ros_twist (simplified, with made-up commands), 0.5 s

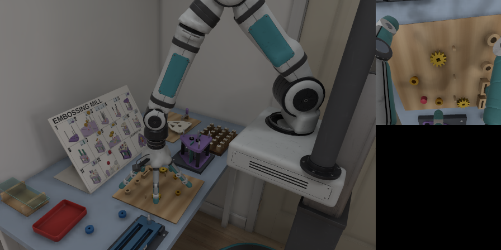R 401 230 79, 0 0 -100, 62 -78 0, 158, tips 0 -90 146, 112 -37 130, 53 72 147, -52 72 147, -111 -36 131. Base. Camera -65 792 686, 47 -75 -46, -83 -55 5

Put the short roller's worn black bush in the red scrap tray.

twist: {linear: {x: 0.002, y: -0.018, z: 0.078}, angular: {x: 0.00, y: 0.00, z: -0.05}}
gripper: {position: 0.128}
thumb: {thumb_x: 0.000, thumb_y: 0.028, thumb_z: 0.000}
index: {index_x: 0.000, index_y: 0.000, index_z: 0.000}
middle: {middle_x: -0.020, middle_y: -0.029, middle_z: 0.001}
ring: {ring_x: 0.020, ring_y: -0.029, ring_z: 0.001}
little: {little_x: 0.002, little_y: 0.000, little_z: 0.003}
cmd_vel: {linear: {x: 0.000, y: 0.000}, angular: {z: 0.000}}
